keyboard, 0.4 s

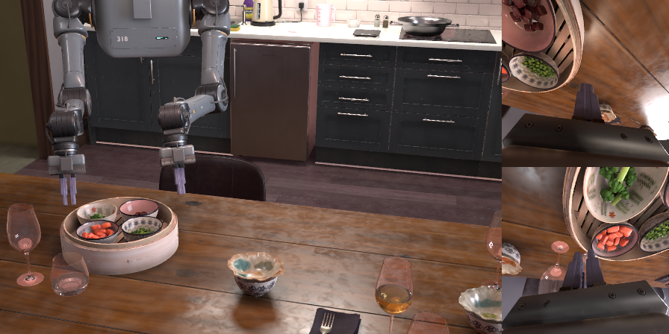R -489 720 1585, 8 91 -42, 97 3 25, 11. L -194 720 1660, 13 91 -40, 97 -3 24, 0. Base. Camera 1637, 0 36 93, 100 0 0

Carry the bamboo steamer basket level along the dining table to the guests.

R> a17 f7 e1 z37 L> a15 f7 s2 z48
